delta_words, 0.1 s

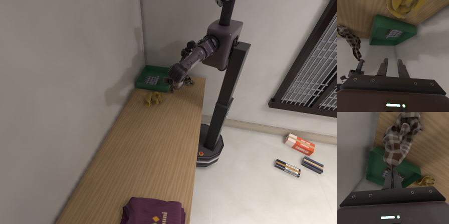R 152 888 1632, -37 92 12, 28 23 -93, 3. L 2 860 1275, -31 44 84, -95 -20 -25, 27. Base. Camera 1145, 2 70 71, 100 -2 0

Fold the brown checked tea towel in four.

R left 10 up 35 near 13 cw 3 tipleft 5 close 3 L right 0 B500500500
